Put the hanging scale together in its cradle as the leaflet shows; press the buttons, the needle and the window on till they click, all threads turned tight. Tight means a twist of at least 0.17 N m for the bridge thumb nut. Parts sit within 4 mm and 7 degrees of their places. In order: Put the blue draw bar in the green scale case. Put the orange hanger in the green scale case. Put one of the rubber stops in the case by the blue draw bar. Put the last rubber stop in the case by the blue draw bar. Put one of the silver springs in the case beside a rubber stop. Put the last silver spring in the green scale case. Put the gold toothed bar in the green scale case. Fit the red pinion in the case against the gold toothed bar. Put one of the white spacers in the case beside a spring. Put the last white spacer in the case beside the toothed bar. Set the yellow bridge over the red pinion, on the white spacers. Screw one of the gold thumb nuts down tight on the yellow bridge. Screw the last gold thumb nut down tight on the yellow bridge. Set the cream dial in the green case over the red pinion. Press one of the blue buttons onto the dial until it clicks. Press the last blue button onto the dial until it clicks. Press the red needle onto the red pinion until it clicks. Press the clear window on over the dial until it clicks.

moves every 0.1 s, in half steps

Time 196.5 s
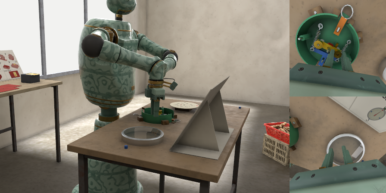C512 R513588579500600501533501406027e449510553 L514602638500600498484498401022e537533707

L498500501500548500500
L498500501499596498500
L498500501499616498500
L498500501500618500500
L498500501500620500500
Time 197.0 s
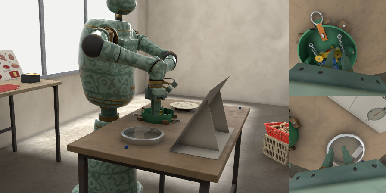C512 R513588579500600501533501406027e449510553 L514602638500600498420499440022e536535708

L499500503500618500500
L501500502500618500500
L501500502499620498500
L501500502499620498500
L501500502501618497500
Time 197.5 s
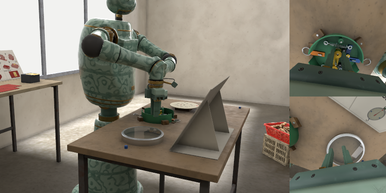C512 R513588579500600501533501406027e449510553 L514602638499600498415500553022e536538709

L501500502501618497500
L503500501499618498500
L503500501499618498500
L502500499499618498500
L502500499499618498500
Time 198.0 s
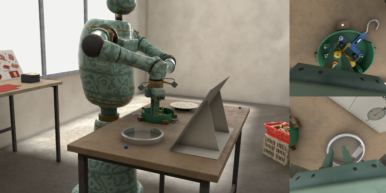C512 R513588579500600501533501406027e449510553 L515602638499600499496501600022e535540709

L502500499499618498500
L502500499498620497500
L501500497496620498500
L499500498497618499500
L499500498499618498500
